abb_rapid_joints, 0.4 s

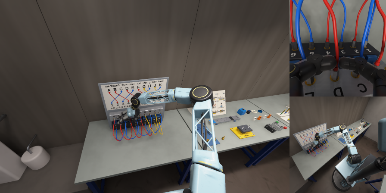R joints 30 72 69 96 -69 52 -38, 783 213 194, 11 26 -96, -10 96 25, 3, tips 0 -14 157, 30 113 165, 0 12 158, -30 114 165. Torso joints 686. Base. Head -9 36. Camera 27 190 1004, 80 -12 -58, -15 -99 0
MoveAbsJ [30.4,71.6,68.9,95.9,-69.3,51.9,-38.2], vmax, fine, tool0;
g_MoveTo 3.1;
Set_thumb [0.0,-14.4,157.1];
Set_index [30.3,113.5,165.4];
Set_middle [0.0,12.0,158.2];
Set_ring [-30.3,114.1,165.0];
Set_torso [686.4];
Set_base [0.0,0.0,0.0];
Set_head [-8.6,35.6];

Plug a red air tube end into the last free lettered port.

MoveAbsJ [30.7,71.7,69.0,96.3,-69.4,51.9,-38.0], vmax, fine, tool0;
g_MoveTo 23.1;
Set_thumb [0.0,-26.3,157.2];
Set_index [30.3,124.3,157.0];
Set_middle [0.0,20.5,159.7];
Set_ring [-30.3,124.8,157.3];
Set_base [0.1,0.0,0.0];
Set_head [-8.8,35.6];
